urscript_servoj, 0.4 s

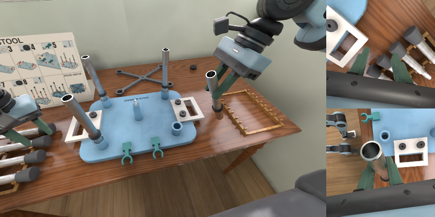R joints 146 59 -91 112 120 -83 139, 471 -219 219, -3 38 -92, 100 9 0, 24. L joints 130 57 -89 106 -86 94 -102, 517 298 110, -1 0 -100, -48 88 0, 45. Torso joints 247. Base. Camera 238 -19 445, 65 -16 -74, -24 -97 0
servoj([2.5436, 1.0377, -1.5889, 1.9502, 2.0874, -1.4570, 2.4236]) # right
rq_move(199) # right
servoj([2.2755, 0.9888, -1.5529, 1.8534, -1.5043, 1.6350, -1.7749]) # left
rq_move(151) # left
set_torso([0.247])
set_base([0.000, 0.000, 0.0000])

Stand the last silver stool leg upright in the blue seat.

servoj([2.3515, 0.9884, -1.4546, 1.9120, 2.3179, -1.1423, 2.3209]) # right
rq_move(255) # right
set_base([0.000, 0.000, 0.0001])
